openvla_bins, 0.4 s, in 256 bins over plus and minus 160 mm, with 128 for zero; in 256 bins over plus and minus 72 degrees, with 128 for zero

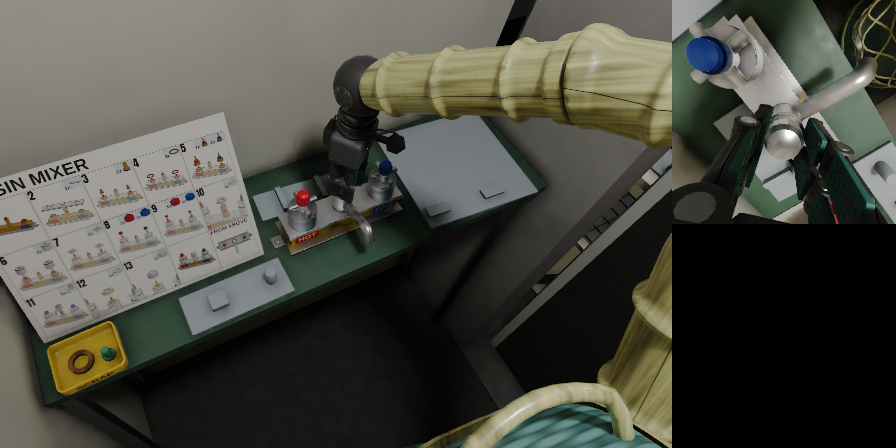R 18 -78 900, -9 54 84, -43 74 -52, 32. Base. Camera 832, 8 -54 -84

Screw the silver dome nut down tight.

128 128 128 128 126 125 97 128 128 128
